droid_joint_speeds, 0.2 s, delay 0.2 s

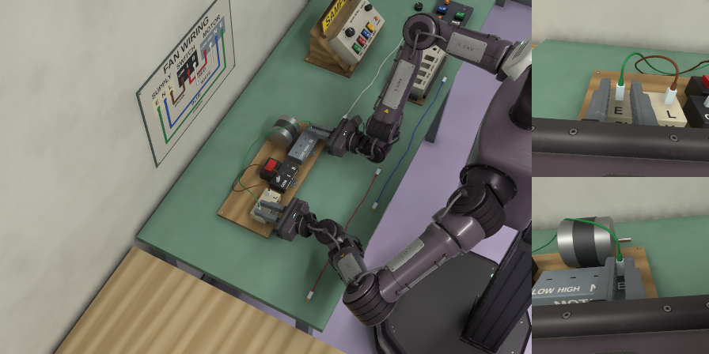R joints 92 6 -144 96 -22 -83 -14, 593 -57 57, 99 -1 -16, -1 -100 0, 8. L joints 50 58 -104 100 55 -33 -117, 595 259 59, 99 0 -16, 0 -100 0, 22. Torso joints 699. Base. Camera 87 1097 1667, 28 -48 -83, -88 -48 -2

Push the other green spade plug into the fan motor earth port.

[0.00, 0.00, 0.00, 0.01, 0.00, 0.00, 0.00, 0.80, 0.00, 0.00, 0.00, 0.00, 0.00, 0.00, 0.00, 0.80, 0.000, 0.000, 0.000, 0.00]
